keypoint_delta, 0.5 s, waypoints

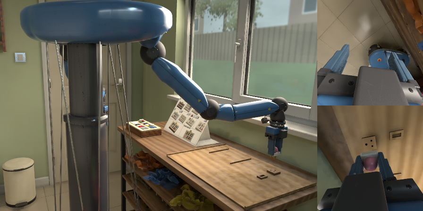R 558 431 1174, 1 100 0, -88 1 -47, 37. L -399 471 1798, 0 100 0, 94 0 -35, 94. Base. Camera 548, 0 18 98, 100 -2 0

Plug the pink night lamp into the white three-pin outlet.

R349487638493497492558501526 L499500500 B500500500
